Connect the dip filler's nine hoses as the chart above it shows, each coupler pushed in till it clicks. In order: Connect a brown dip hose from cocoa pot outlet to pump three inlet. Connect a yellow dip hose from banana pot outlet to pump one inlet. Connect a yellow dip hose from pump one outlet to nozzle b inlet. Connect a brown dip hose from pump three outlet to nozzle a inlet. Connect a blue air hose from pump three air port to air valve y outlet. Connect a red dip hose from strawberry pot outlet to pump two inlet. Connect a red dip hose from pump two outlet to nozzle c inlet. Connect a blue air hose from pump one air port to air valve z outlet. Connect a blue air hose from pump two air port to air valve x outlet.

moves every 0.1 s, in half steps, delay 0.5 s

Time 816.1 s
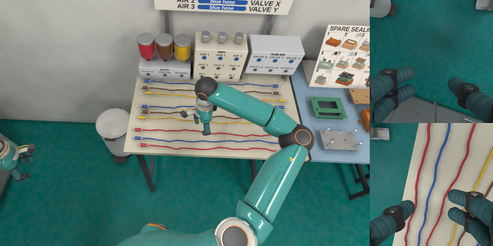C559 R522698366503600502472499596037t500472646i512527647m488527647e583650327 L368699321498600501529501404037t500527646i512474647m488474647e347651250

B521470484
B523467483
B525465482
B526463481
B527462481
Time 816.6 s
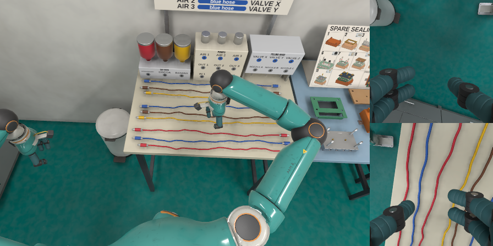C559 R537698375503600502476499597037t500472646i512527647m488527647e598650334 L382698337498600501525501403037t500527646i512474647m488474647e358651268

B527461480
B528461480
B527461480
B527462480
B526463481
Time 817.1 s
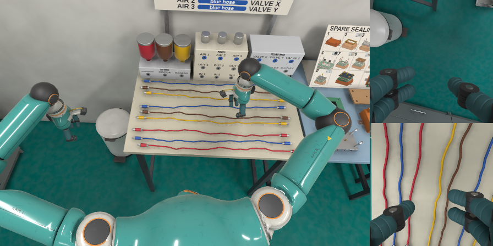C559 R563698389503600501482499598037t500472646i512527647m488527647e620650344 L404699362498600501518501402037t500527646i512474647m488474647e376651294

B525464482
B524466483
B522469484
B520472485
B518475487
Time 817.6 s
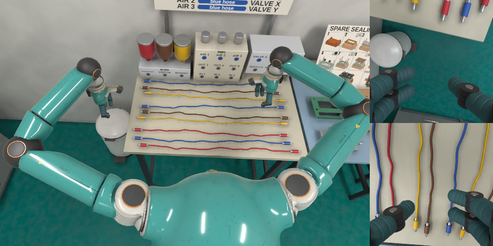C559 R588699401503600501489499599037t500472646i512527647m488527647e640650351 L429698384497600501511501401037t500527646i512474647m488474647e393651316

B516478489
B513482491
B510486492
L497500500500500500500 B507490494
B504494497
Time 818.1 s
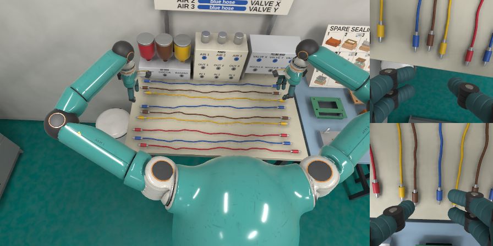C559 R614699411503600501496499600037t500472646i512527647m488527647e665650358 L454698405497600501505501400037t500527646i512474647m488474647e416651341

hold
hold
hold
hold
hold
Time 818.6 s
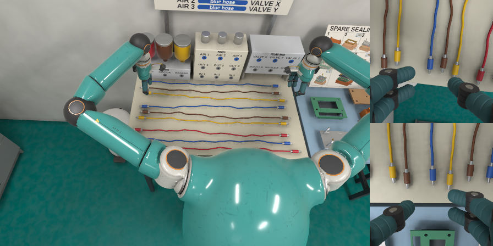C559 R624699414503600501498499600037t500472646i512527647m488527647e673650360 L463698412497600501502501400037t500527646i512474647m488474647e424651349

hold
B500504500
B499510500
B498515500
B498515500
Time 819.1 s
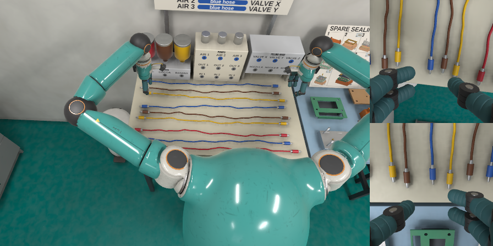C559 R624699414503600501498499600037t500472646i512527647m488527647e673650360 L463698412497600501502501400037t500527646i512474647m488474647e425651349

B499509500
hold
hold
hold
hold
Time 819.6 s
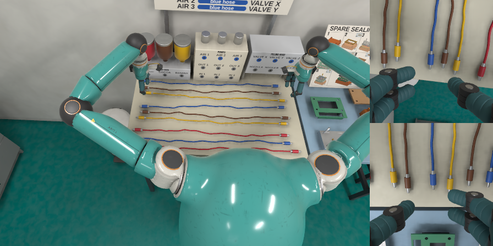C559 R619698414503600501498499600037t500472646i512527647m488527647e670650360 L459699411497600501502501400037t500527646i512474647m488474647e421651349

hold
hold
hold
R501530502 L500530497
R500562503 L499562496
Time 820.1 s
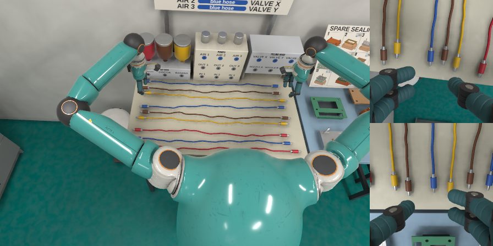C559 R618698413503600501498499600037t500472646i512527647m488527647e668650360 L458698411497600501502501400037t500527646i512474647m488474647e419651349

R500586503 L499584498
R500590503 L500590500
R501586502 L502586499
R501570502501498502500 L502570499500500500500
R500540500 L499540498
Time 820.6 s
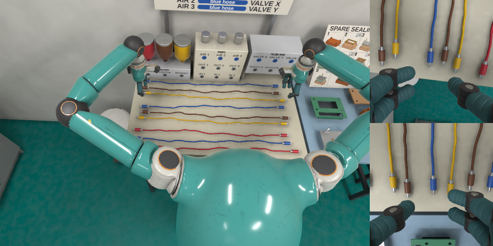C559 R618703414503600501498499600037t500472646i512527647m488527647e668651360 L458703411497600501502501400037t500527646i512474647m488474647e419651348

L499514498
L500500500
R500500500
R501504502t500505500i500496500m500496500 L501502502t500495500i500504500m500504500
R508516501500502500500t500506500i500495500m500495500 L505520507500502500500t500494500i500505500m500505500
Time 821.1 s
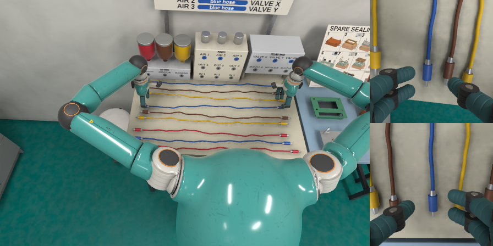C559 R618724414502600501497499600037t500472646i512527647m488527647e669660361 L458724410497600500502500400037t500527646i512474647m488474647e417657349

R516530501500504500500i500495500m500495500e502506499 L508538511500504500500i500505500m500505500
R512536503500504500500t500506500i500495500m500495500e502506499 L506542508500504500500t500494500i500505500m500505500e505510514
R505534504i500495500m500495500 L501536502i500505500m500505500
R500530500t500504499i500497499m500497499 L500528503t500496499i500502500m500502500
R500528497t500510497i500492498m500492498 L500528500t500490497i500508498m500508498
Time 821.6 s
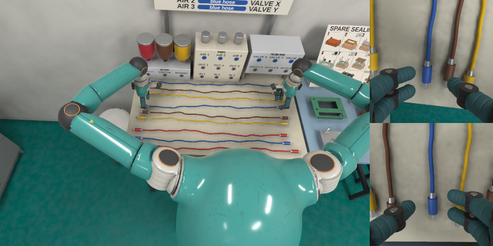C559 R618725414502600501497499600034t500474646i512525647m488525647e669661361 L458725411497600501502501400033t500525646i512475647m488475647e417658349

R500516500t500503499i500498499m500498499 L500514500t500499500i500502500m500502500
Rt500507498i500495499m500495499 Li500501500m500501500
Lt500502501i500499500m500499500
hold
Rt500504499i500497500m500497499 Lt500501501m500501500
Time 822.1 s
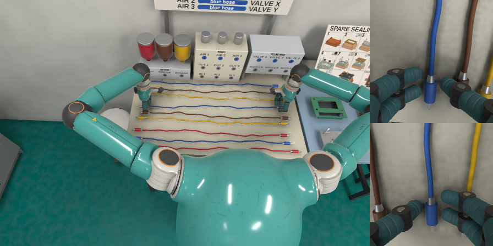C559 R620733415502600501500499600019t500482645i512518646m488518646e669663361 L459734412497600501500501400019t500518645i512481647m488481647e418661352

Rt500510497i500494499m500493498 Lt500496499i500504499m500505499
Rt500516493i500488496m500487495 Lt500489496i500509497m500510497
Rt500516493 Lt500482492i500514495m500515494
Ri500488496m500487495
R499496498t500515493 L502492499i500512496
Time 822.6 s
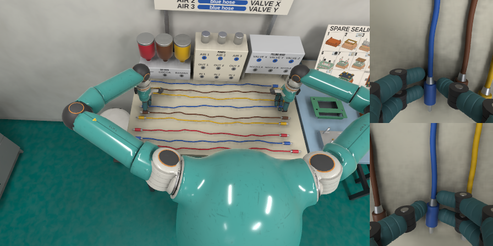C559 R620733415502600502500498600010t500487643i512514645m488514645e669663361 L459735412498600501500501400013t500514644i512485645m488484646e418661352

R495472496 L504468499
R495456476499498498500 L504454482500502500500m500514495
R497458444500496500500 L502458454500506500500t500485493i500512495
R498474415500494500500 L498476432500510500500
R502490400500494500500 L497490424500512500500t500490496i500508497m500510497
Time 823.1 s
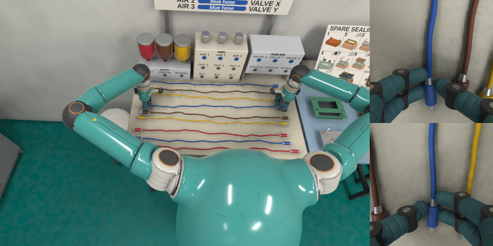C559 R620733415502600501500499600007t500489643i512512645m488514645e669663361 L459735412497600501500501400007t500511643i512488645m488486645e418661352

R505500403498494501500 L495500425500510500500
R503504412498494501500 L496504432500510500500
R501514433 L497516451498508501500t500488495i500509496m500511495
R500528458497498500500 L498530470
R502536482 L500536486497502500500m500511496
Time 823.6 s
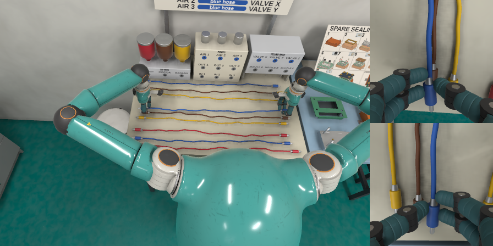C559 R620725399503600502496498600007t500489643i512512645m488514645e675658351 L459726400497600501494501400007t500511643i512488645m488486646e415655341

R501536494e501502502 L499536496
R500524500e499502506 L499524498
hold
R500502500
hold
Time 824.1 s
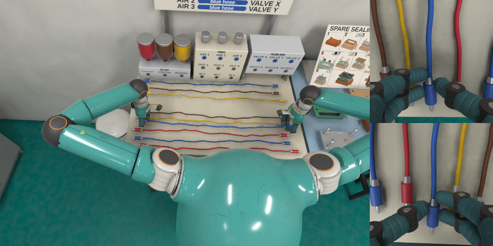C559 R620730384503600501493499600007t500489643i512512645m488514645e679657342 L459731388497600501488501401007t500511644i512488645m488486646e412653333

Rt500515493i500488495m500486495 Lm500512496
Rt500511494i500491496m500489496 Lt500492496i500507497m500509496
R500500500t500500499i500500499m500499499 L500500500t500502500i500498500m500500499
R501482504t500489502i500509501m500507501 L501480504t500511502i500491501m500492500
R502456513t500487502i500511501m500510501 L501456512t500513502i500489501m500490501
